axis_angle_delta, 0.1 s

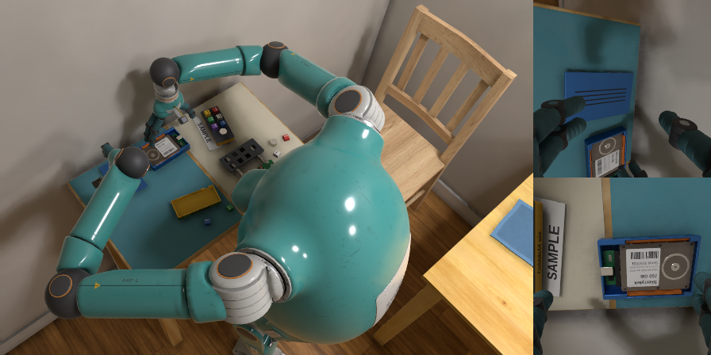R 508 -129 83, 3 0 -100, 29 96 1, 126, tips 0 -75 145, 12 74 146, -12 74 146. L 522 78 123, 54 -17 -83, 78 -27 56, 69, tips 0 44 146, 12 -42 147, -12 -42 147. Base. Camera -101 486 1249, 22 -46 -86, -85 -52 7

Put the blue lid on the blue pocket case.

right position: -1.0 -4.5 1.7; rotation: -0.60 -0.80 0.00 2.5; index: 0.0 0.1 0.0; middle: 0.0 0.0 0.0
left position: 1.2 -1.5 -3.0; rotation: 0.32 0.94 -0.10 15.4; gripper: 11.9; thumb: 0.0 2.8 0.0; index: 0.0 -2.7 0.0; middle: 0.0 -2.8 0.0
base: 0.0 0.0 0.0
